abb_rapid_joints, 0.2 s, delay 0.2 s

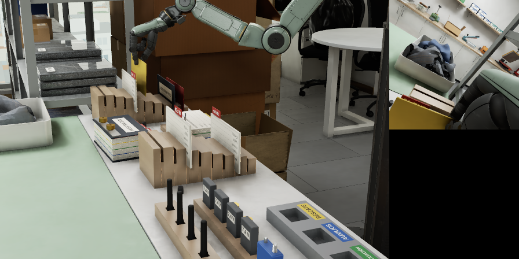R joints 0 29 88 14 -69 -14, 789 68 213, 20 9 -97, 94 25 22, 0, tips 19 49 148, 22 63 150, 8 53 78, -13 50 70. Torso joints 710. Base. Camera 286 1945 583, 15 -94 -31, -99 -16 -1
MoveAbsJ [0.4,29.0,88.2,14.3,-69.3,-13.9], vmax, fine, tool0;
g_MoveTo 0.0;
Set_thumb [18.9,49.3,147.8];
Set_index [22.4,62.8,149.9];
Set_middle [8.2,53.0,77.6];
Set_ring [-13.3,49.6,69.9];
Set_torso [709.7];
Set_base [0.0,0.0,0.0];

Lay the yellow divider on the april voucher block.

MoveAbsJ [-3.8,31.4,98.9,10.8,-81.3,-7.3], vmax, fine, tool0;
Set_thumb [25.3,85.2,129.5];
Set_index [30.3,25.9,128.9];
Set_middle [8.2,53.8,76.1];
Set_ring [-13.3,52.1,67.8];
Set_base [0.1,0.0,0.0];
